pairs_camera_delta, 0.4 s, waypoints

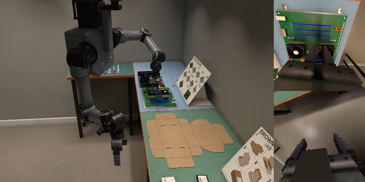R -91 323 1145, 1 90 44, -4 44 -90, 94. L 145 4 1807, 1 90 44, -100 -1 6, 23. Base. Camera 897, -1 -90 -45

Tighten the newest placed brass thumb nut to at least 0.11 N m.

R: position x=+0 y=+0 z=+0 | L: position x=-1 y=+0 z=+0 rotation rx=-0.7 ry=-45.8 rz=-22.7 | base forward=+0 left=+0 turn_left=+0.0
